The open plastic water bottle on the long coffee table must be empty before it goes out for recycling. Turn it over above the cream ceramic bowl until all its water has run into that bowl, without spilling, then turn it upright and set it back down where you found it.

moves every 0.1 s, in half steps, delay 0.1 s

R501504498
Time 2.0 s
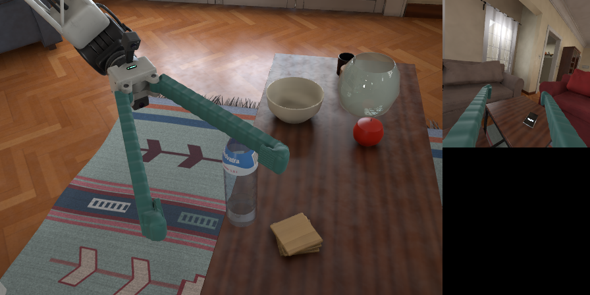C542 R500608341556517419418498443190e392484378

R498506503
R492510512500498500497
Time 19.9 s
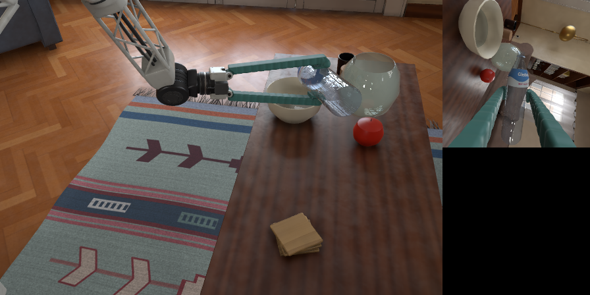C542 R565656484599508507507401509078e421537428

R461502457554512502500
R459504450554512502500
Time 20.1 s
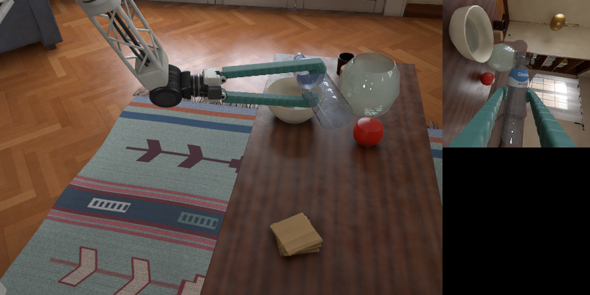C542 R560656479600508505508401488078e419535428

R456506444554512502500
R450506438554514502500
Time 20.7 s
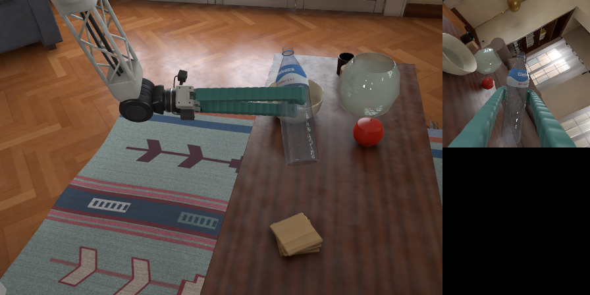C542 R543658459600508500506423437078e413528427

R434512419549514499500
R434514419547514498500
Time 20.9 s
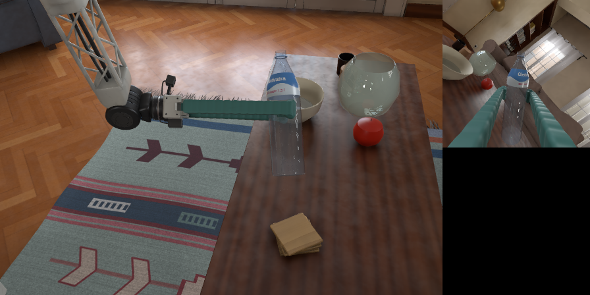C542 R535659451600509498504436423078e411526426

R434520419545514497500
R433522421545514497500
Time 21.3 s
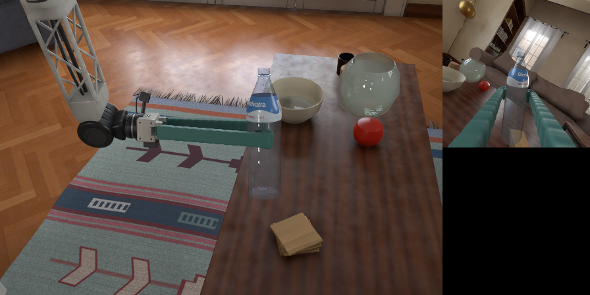C542 R519663432599509493496471404078e408526429

R439538425545514497500
R447546435544514496500
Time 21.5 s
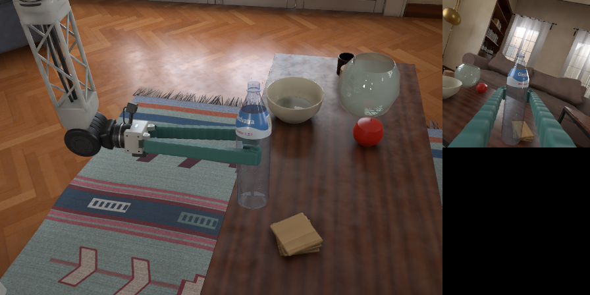C542 R514666426599509492494484402078e408529431

R466552458531512497500
R483554479517508497500
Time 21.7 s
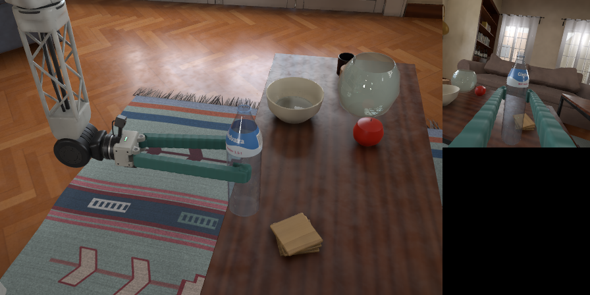C542 R509671421599509490490497401078e408534435

R494544491
R499532497
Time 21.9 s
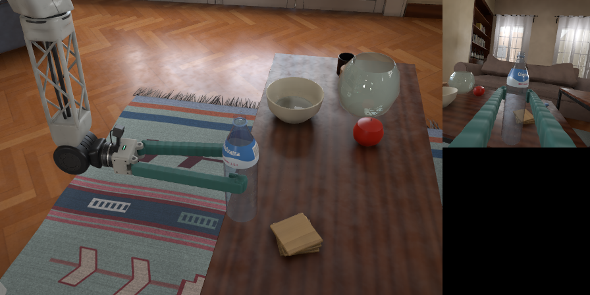C542 R508676420599508488488500401078e410540439

R501522498
R503516499502500501500
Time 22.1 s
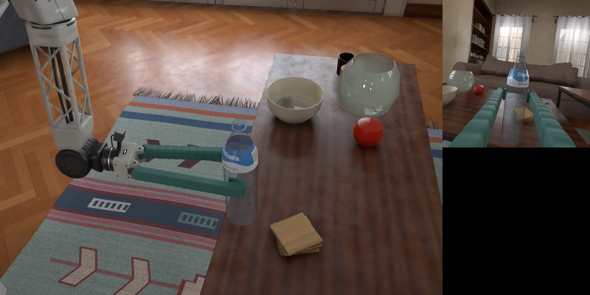C542 R508678420599508488488499401078e411542441

hold
R501504498
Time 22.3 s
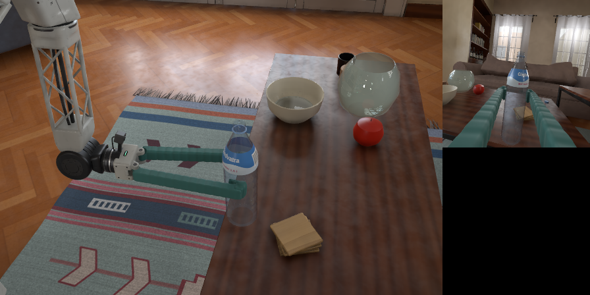C542 R509679420599508488488500401078e411542441

hold
hold
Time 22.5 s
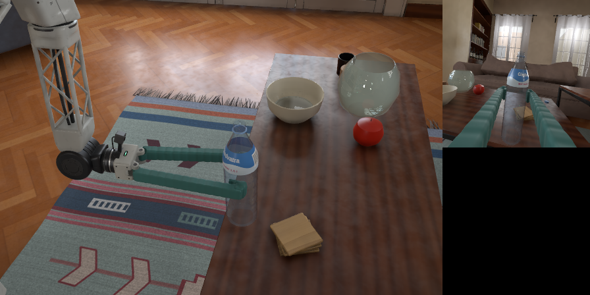C542 R509679420599508488488500401078e411542441

hold
hold
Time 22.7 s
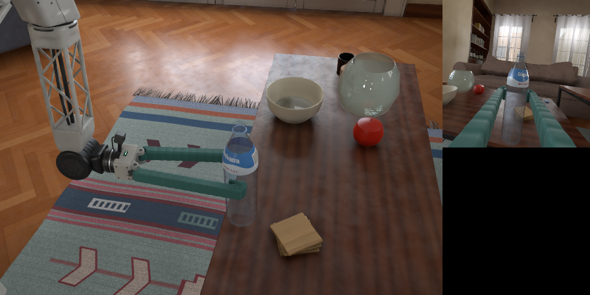C542 R509679420599508488488500401078e411542441

hold
R500504500499500502538
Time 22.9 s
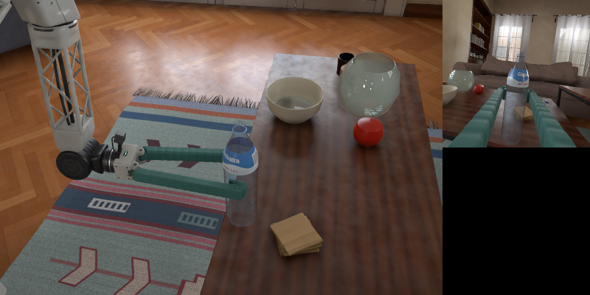C542 R509679420599508488488500401078e411542441

hold
hold
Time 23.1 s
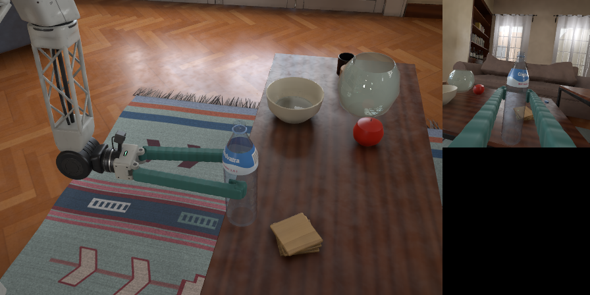C542 R508679420599508488488500401078e411542441

hold
hold
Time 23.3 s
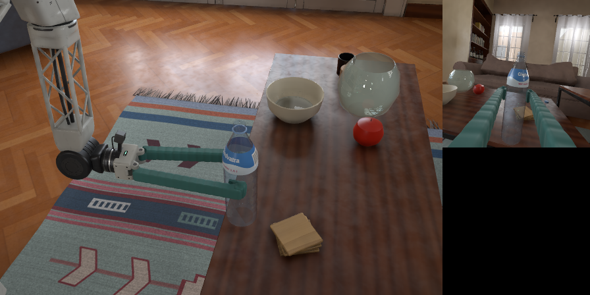C542 R508679420599509488488500401085e411542441

hold
hold
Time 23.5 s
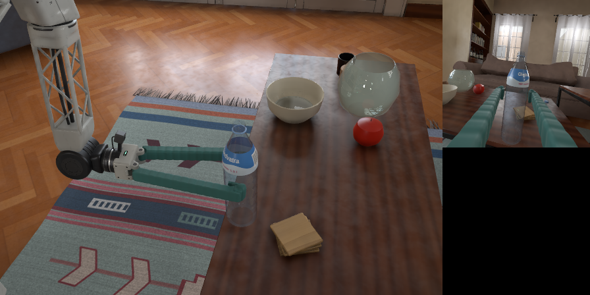C542 R508679420599509488488500401103e411542441

hold
hold
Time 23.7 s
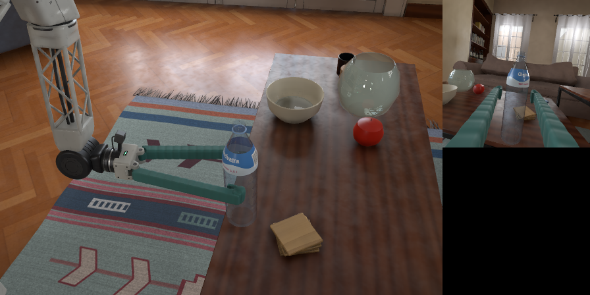C542 R508679420599509488488500401117e411542441

hold
R498504499500500500515
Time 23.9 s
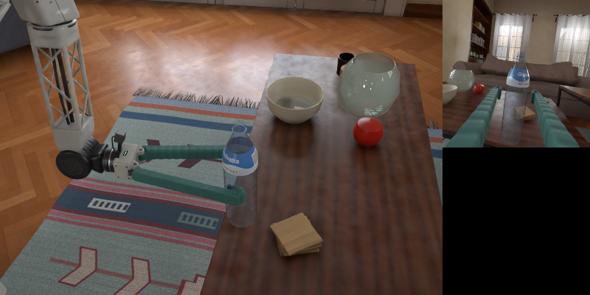C542 R508679420599509488488500401117e411542441

R490502501
R476500503500500500527
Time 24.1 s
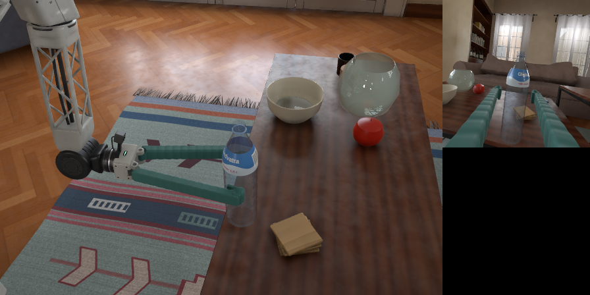C542 R507679420599509488488500401117e410542441

R459496504
R441494506500500500537
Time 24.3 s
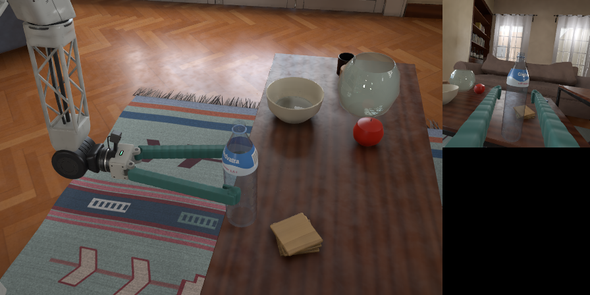C542 R502678421599509489489500401129e406542443

R424490509
R416484511500502500533
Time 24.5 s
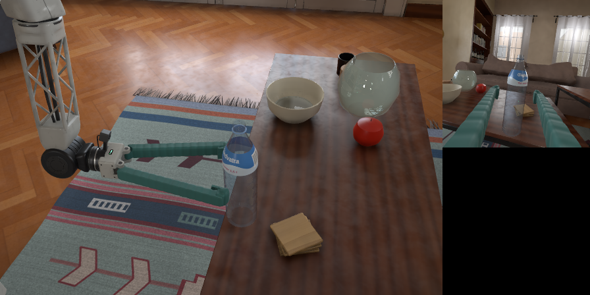C542 R493676422599509489489500401147e399541446

R414480510
R422482508500502500527
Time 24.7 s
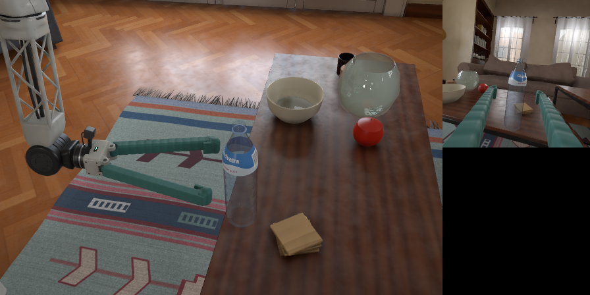C542 R486674423599509489489500401161e390538450

R435484507
R453486505500502500521
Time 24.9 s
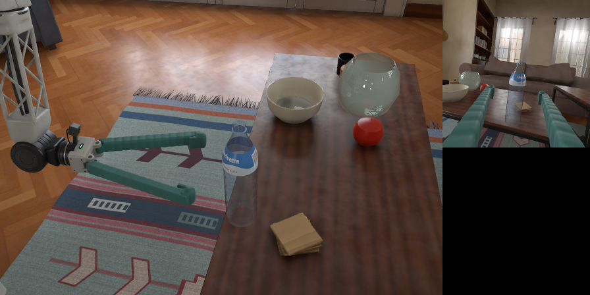C542 R477672424599509489489500401181e382536452

R471492504
R486498500
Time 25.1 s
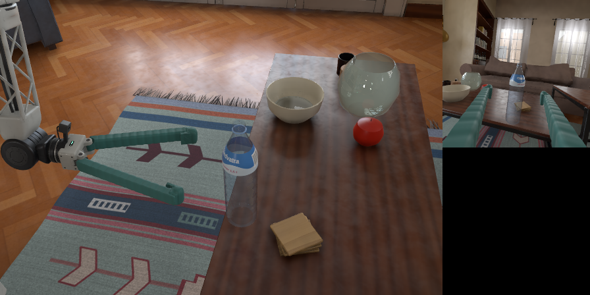C542 R474671424599509489489500401190e378535452

hold
hold
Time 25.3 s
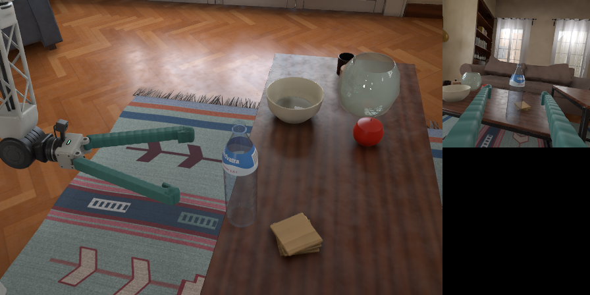C542 R474671424599509489489500401190e377535452

hold
hold
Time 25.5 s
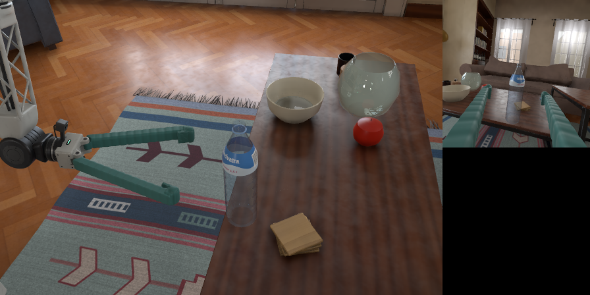C542 R474671424599509489489500401190e377535452

hold
R500502500
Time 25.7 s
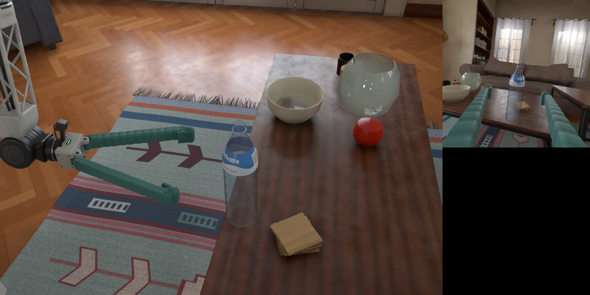C542 R474671424599509489488500401190e377535452

hold
hold
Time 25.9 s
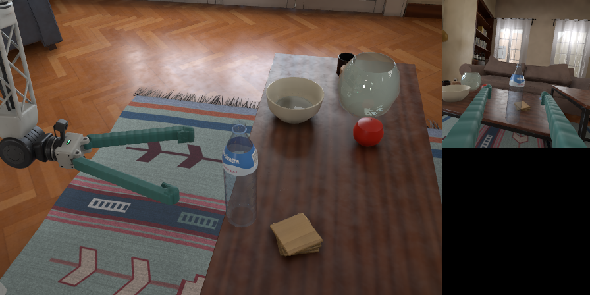C542 R474671424599509489488500401190e376535452

hold
hold
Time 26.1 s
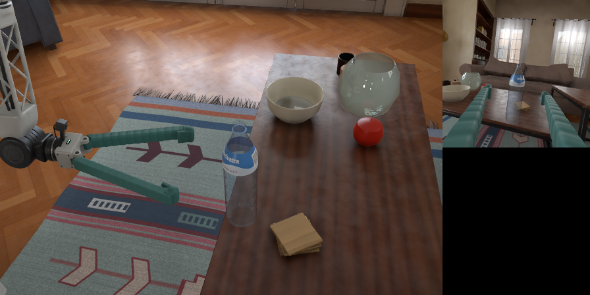C542 R474671424599509489488500401190e376535452

hold
hold
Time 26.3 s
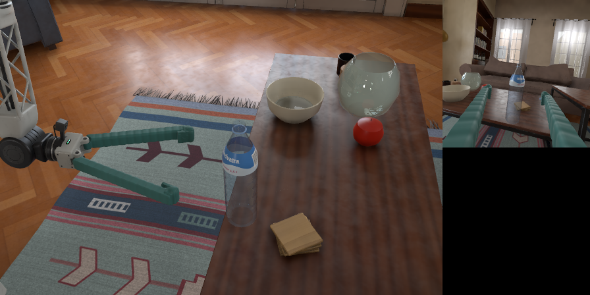C542 R474671424599509489488500401190e376535452

hold
hold
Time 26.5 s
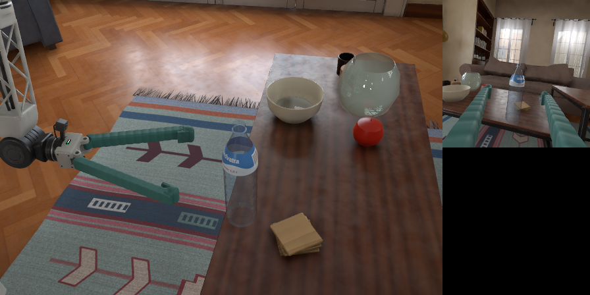C542 R474671424599509489488500401190e376535452

hold
hold
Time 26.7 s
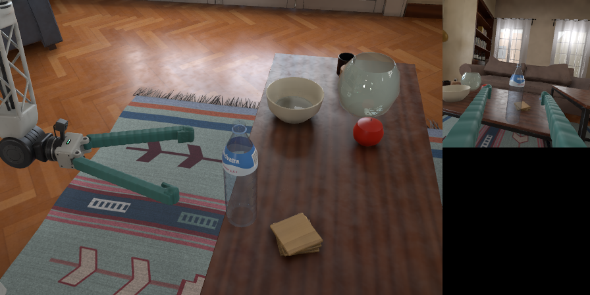C542 R474671424599509489488500401190e376535452

done
